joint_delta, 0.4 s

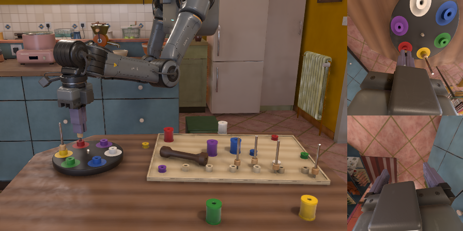R joints 11 0 2 89 0 -100 -2, 497 -261 796, 0 0 -100, 0 -100 0, 94. L joints 29 21 23 76 15 -112 98, 509 563 935, -1 -1 -100, 60 80 -1, 5. Torso joints 456. Base. Camera 484 1438 1247, -26 -91 -31, -96 28 -1

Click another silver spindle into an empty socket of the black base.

R499500501501500500500500 L490492504491503521496495 B500500500
